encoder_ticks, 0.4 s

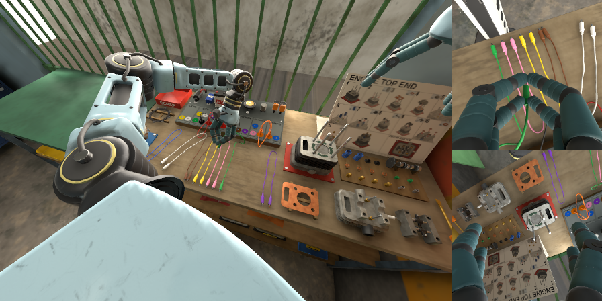R joints 126 -11 -126 24 -38 107 121, 548 -25 1228, 0 0 -100, 0 100 0, 112, tips 19 -66 131, 19 66 131, -19 66 131, -19 -66 131. L joints 93 63 -106 94 -70 103 126, 373 329 940, -53 -6 -85, -9 100 -1, 0, tips 19 7 130, 19 -6 130, -19 -10 131, -19 9 131. Torso joints 709. Base. Head 43 54. Camera 108 52 1400, 43 40 -81, 68 -74 0
3481,1918,611,2316,1619,3268,3430,112,19,-66,131,19,66,131,-19,66,131,-19,-66,131,3111,2765,839,3121,1248,3216,3482,0,19,7,130,19,-6,130,-19,-10,131,-19,9,131,709,0,0,2048,2533,2659

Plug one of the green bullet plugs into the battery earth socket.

3480,1917,610,2315,1619,3269,3429,112,19,-66,131,19,66,131,-19,66,131,-19,-66,131,3157,2976,884,3222,1022,3013,3338,0,19,6,129,19,-3,129,-19,-4,129,-19,3,129,709,0,0,2048,2533,2659
